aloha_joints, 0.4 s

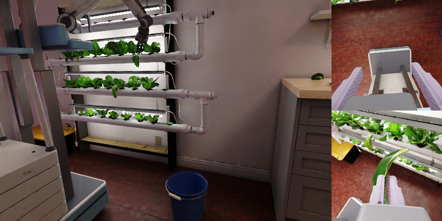R joints 61 43 100 47 68 -113, 610 -448 1139, 46 57 -68, 45 -81 -37, 6. L joints -29 8 102 0 70 29, 602 9 1312, 0 0 -100, 0 -100 0, 80. Torso joints 901. Camera -654 -1199 1065, 89 39 -24, 39 -92 -3
[-0.500, 0.138, 1.781, 0.000, 1.221, 0.499, 1.00, 1.073, 0.756, 1.738, 0.821, 1.184, -1.969, 0.08, 0.901]

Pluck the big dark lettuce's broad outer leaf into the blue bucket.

[-0.500, 0.138, 1.781, -0.001, 1.221, 0.499, 1.00, 1.164, 0.775, 1.475, 0.564, 1.055, -1.838, 0.00, 0.901]
